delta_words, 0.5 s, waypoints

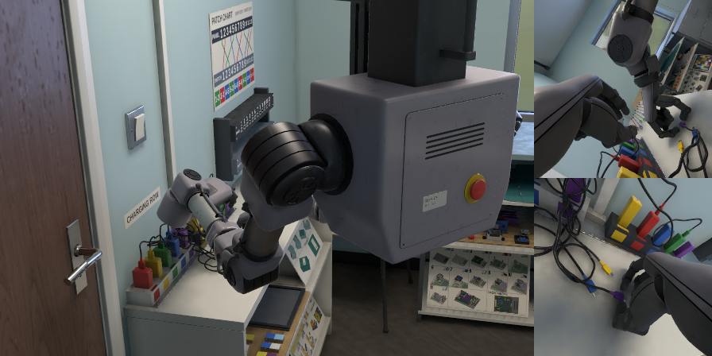R -62 788 1640, -2 100 2, -77 -3 63, 9, tips 16 29 108, 22 64 109, 5 43 74, -11 40 66, -27 38 59. L -129 643 1568, 7 67 74, -67 58 -47, 22, tips 20 -29 124, 22 -65 125, 5 -66 125, -11 -32 67, -26 -32 61. Base. Camera 785, -1 34 94, 100 3 0

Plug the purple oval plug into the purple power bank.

R down 1 near 1 tipaway 0 close 8t500504500i500492500m500500500r500499499l500500500 L right 0 close 1t501500500i500500500r500500500l500499500 B500500500
